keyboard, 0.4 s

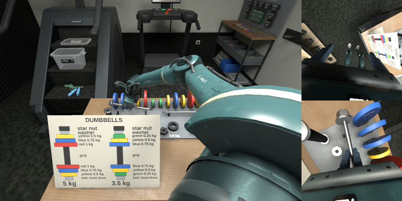R -135 557 640, -31 91 27, 20 -21 96, 11. L -508 160 120, 0 100 0, 66 0 75, 110. Base. Head -49 39. Camera 656, 0 63 78, 100 0 0

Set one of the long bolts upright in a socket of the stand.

R> d11 r26 s19 k17 e20 j3 x11
